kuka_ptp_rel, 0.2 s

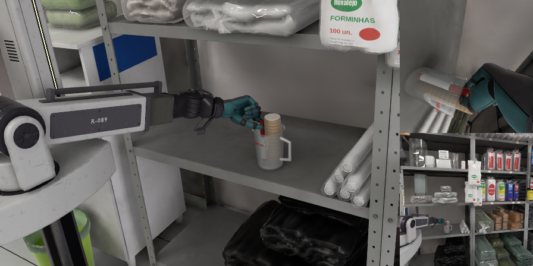R joints -80 75 71 -79 -34 18, 307 651 763, 90 8 -43, -7 100 4, 0, tips 15 34 122, 16 62 122, 7 32 70, -8 29 64, -17 31 57. Torso joints 507. Camera 978 -491 1400, -56 70 -44, 81 58 -11

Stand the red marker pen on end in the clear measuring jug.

PTP_REL {A1 0.00, A2 0.08, A3 -0.5, A4 0.12, A5 -0.01, A6 -0.15}
SET_thumb({thumb_x -1.6, thumb_y -9.6, thumb_z 3.0})
SET_index({index_x -1.4, index_y 9.0, index_z 2.5})
SET_ring({ring_x -0.1, ring_y 0.1, ring_z 1.4})
SET_little({little_x 0.2, little_y 0.0, little_z -1.2})
